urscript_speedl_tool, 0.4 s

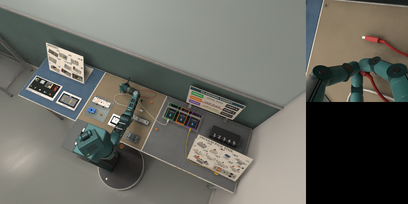R -364 1795 951, -55 70 45, 54 71 -45, 0, tips 0 -3 150, 10 6 151, -9 5 152. Base. Camera 1848, -3 91 40, 100 3 0

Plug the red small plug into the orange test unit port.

speedl(in_tool([0.048, -0.069, -0.104, 0.10, 0.14, 0.14]), a=5)
rq_move(255)
set_thumb([0.000, 0.003, -0.002])
set_index([-0.004, -0.001, -0.004])
set_middle([0.005, -0.003, -0.004])
set_base([0.000, 0.000, 0.000])
